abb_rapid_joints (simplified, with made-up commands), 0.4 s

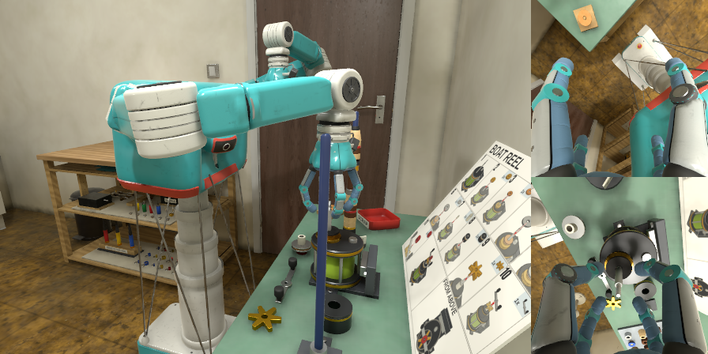R joints 77 62 -59 99 -89 97 -63, 487 -274 156, -1 -1 -100, 43 -90 0, 53, tips 0 -33 123, 32 0 123, 0 33 123, -33 0 123. L joints 107 44 -54 122 -60 100 17, 275 84 307, 0 0 -100, 0 -100 0, 126, tips 0 73 123, 73 0 123, 0 -73 123, -73 0 123. Torso joints 351. Base. Camera 560 -841 372, -33 91 -27, 94 33 -2
T_ROB_R: MoveAbsJ [76.5,61.9,-59.1,98.8,-88.7,97.1,-62.5], v10, fine, tool0;
T_ROB_R: g_MoveTo 52.6;
T_ROB_R: Set_thumb [0.0,-33.2,123.0];
T_ROB_R: Set_index [32.4,0.0,123.0];
T_ROB_R: Set_middle [0.0,32.9,122.7];
T_ROB_R: Set_ring [-32.7,0.0,122.9];
T_ROB_L: MoveAbsJ [107.2,44.2,-54.2,122.2,-59.6,99.9,17.2], v10, fine, tool0;
T_ROB_L: g_MoveTo 126.1;
T_ROB_L: Set_thumb [0.0,72.7,123.1];
T_ROB_L: Set_index [72.8,0.0,123.1];
T_ROB_L: Set_middle [0.0,-72.8,123.1];
T_ROB_L: Set_ring [-72.8,0.0,123.1];
Set_torso [351.4];
Set_base [0.0,0.0,0.0];

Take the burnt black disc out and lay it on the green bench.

T_ROB_R: MoveAbsJ [73.5,61.3,-60.3,99.7,-91.4,94.0,-62.2], v80, fine, tool0;
T_ROB_R: g_MoveTo 52.9;
T_ROB_R: Set_thumb [0.0,-32.9,123.4];
T_ROB_R: Set_index [32.9,0.0,122.9];
T_ROB_R: Set_middle [0.0,33.2,122.8];
T_ROB_R: Set_ring [-33.2,0.0,122.9];
